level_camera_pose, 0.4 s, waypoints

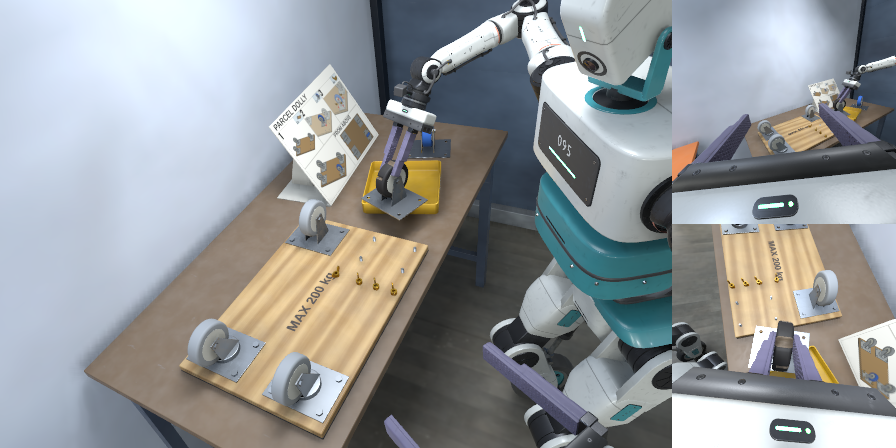R 35 733 1071, -43 82 -37, -65 0 76, 30. L 47 492 286, -54 7 84, 84 -3 55, 128. Base. Camera 919, -10 64 76, 99 15 0
R509683518457582463435500576030 L512623322446507584584497555128 B500500500

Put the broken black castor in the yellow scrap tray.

R517687555448583479463500593019 L512623321
